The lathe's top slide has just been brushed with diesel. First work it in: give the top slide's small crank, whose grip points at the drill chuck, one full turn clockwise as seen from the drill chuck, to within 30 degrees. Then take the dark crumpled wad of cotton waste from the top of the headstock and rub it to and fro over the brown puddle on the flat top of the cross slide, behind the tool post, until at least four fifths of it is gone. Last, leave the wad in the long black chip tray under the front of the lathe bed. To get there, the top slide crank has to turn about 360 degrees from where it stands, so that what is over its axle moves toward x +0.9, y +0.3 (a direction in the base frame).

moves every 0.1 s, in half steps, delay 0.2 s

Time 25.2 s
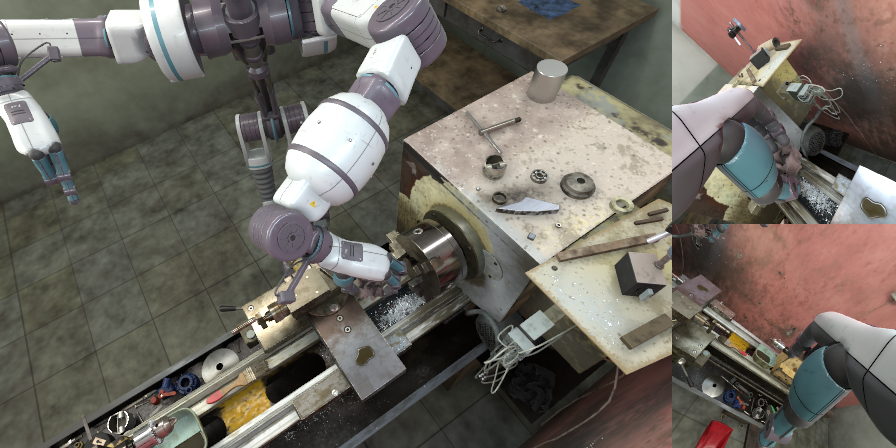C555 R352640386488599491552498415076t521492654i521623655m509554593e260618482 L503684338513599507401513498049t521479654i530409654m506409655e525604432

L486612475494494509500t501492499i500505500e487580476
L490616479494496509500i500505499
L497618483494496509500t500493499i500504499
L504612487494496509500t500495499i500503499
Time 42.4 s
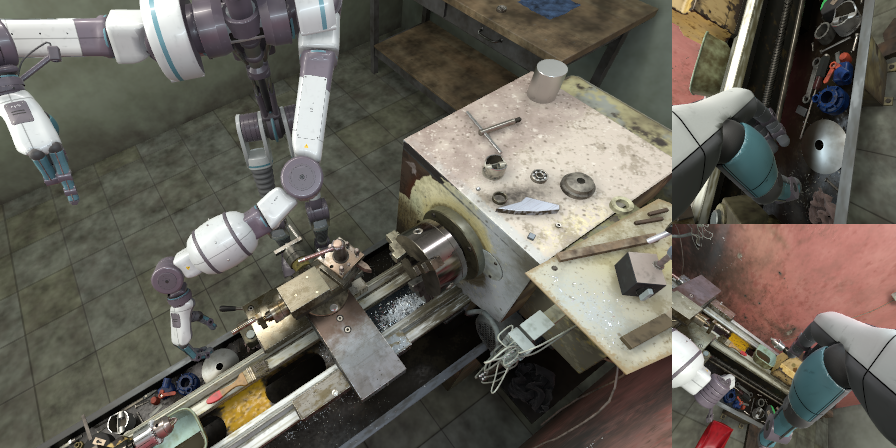C555 R352640386488599491552498415076t521492654i521623655m509554593e260618482 L381791352538592505517488598046t522477654i530411655m506411655e460708435

L518562490501500501500t500489500i500505500m500506500
L523562491504498499500t500489500i500505500m500506500
L530556498511496497500t500497499i500503499m500502499
L534548508517494494500t500499500i500502500m500502500
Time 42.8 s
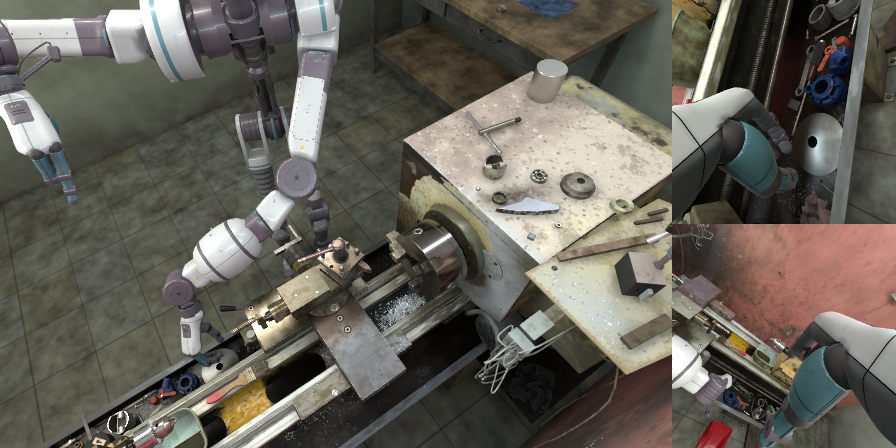C555 R352640386488599491552498415076t521492654i521623655m509554593e260618482 L385803350538592506516487598021t522464654i530422655m506422655e456711438

L538534515523494494500t500500499
L537520522525494491500t500494499i500502500m500502500
L533508527527494493500t500499500i500501500m500501500
L529502528527492493500t500499500i500502500
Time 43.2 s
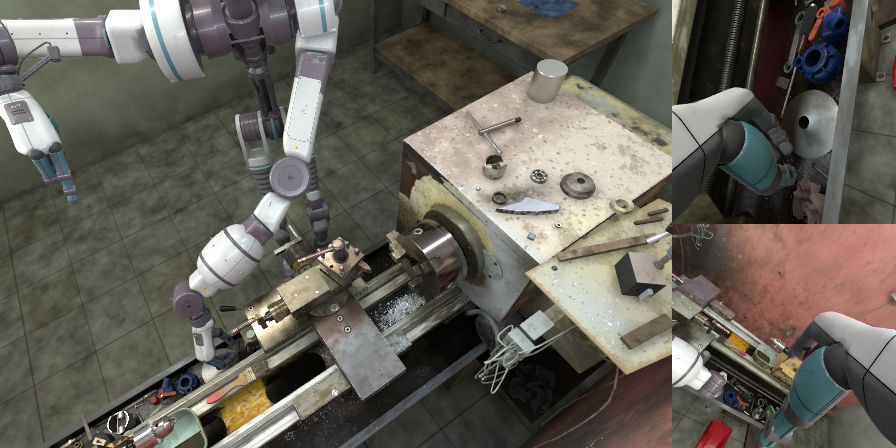C555 R352640386488599491552498415076t521492654i521623655m509554593e260618482 L392812352541589519512474596016t522461653i530425655m506425655e451712440

L530502527524492493500i500499500
L530500527524492493500
L533504532524494493500i500499500
L534506534524494493500
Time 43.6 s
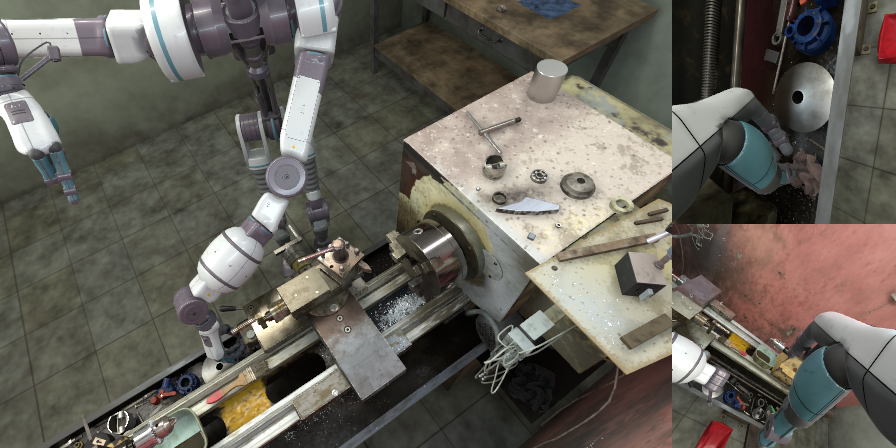C555 R352639386488599491552498415076t521492654i521623655m509554593e260618482 L398813358544582536505457590013t522459653i530426654m506426655e448711440

L530512535518496493500
L526514534513496496500
L519514527507498499500e521508501
L514512517504498499500e517504500
